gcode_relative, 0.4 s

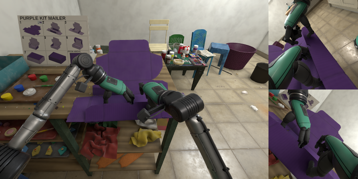R 558 -56 845, 39 16 -91, 85 33 42, 27, tips 16 18 106, 16 77 107, 6 44 74, -10 40 66, -21 39 60. L 563 52 816, 0 -1 -100, 0 100 -1, 79, tips 15 1 124, 21 -92 125, 3 -93 124, -12 -95 122, -28 -96 107. Base. Head -2 26. Camera 196 -3 1205, 77 -3 -64, -3 -100 1

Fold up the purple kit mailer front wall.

T1 G91 G1 X-11.3 Y0.9 Z6.7 A0.1 B0.0 C0.7 S27.7
T1 M100 (thumb) -0.7 -1.1 0.4
T2 G91 G1 X0.0 Y0.0 Z0.0 A0.0 B0.0 C0.0 S78.1
T2 M100 (thumb) -0.3 2.0 0.3
